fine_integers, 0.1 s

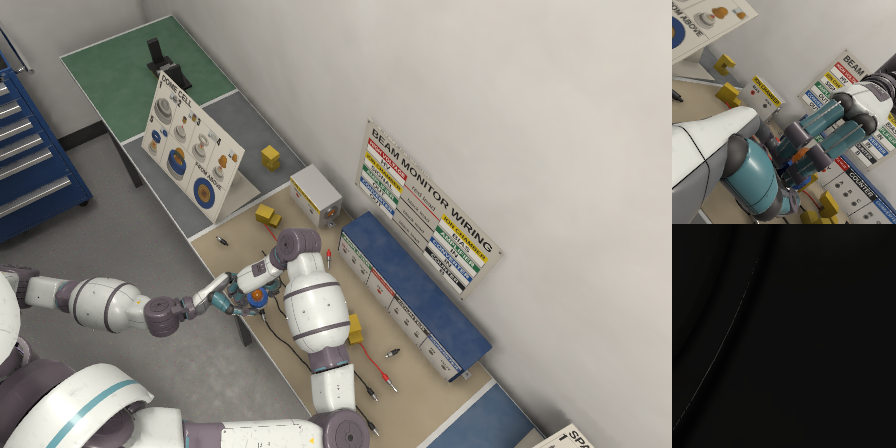R 482 -176 1012, -1 0 -100, -71 71 1, 56, tips 21 20 153, 34 96 155, 9 96 155. L 480 -169 980, 33 -92 -21, -94 -34 -1, 30, tips 21 -24 153, 22 -92 154, 9 -56 79. Camera 116 -538 2293, 46 21 -86, 53 -85 8
48175,-17576,101186,11982,-28941,-95,5567,2105,1973,15304,3357,9556,15459,928,9603,15452,47955,-16917,97977,16317,-11629,13359,3024,2149,-2350,15306,2164,-9230,15445,877,-5599,7891

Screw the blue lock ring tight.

48122,-17597,100879,11977,-28948,-91,4854,2105,2356,15304,3357,9072,15458,928,9117,15452,47937,-16917,98022,16311,-11630,13362,1473,2412,-4947,14769,2574,-6522,14782,879,-5610,7894
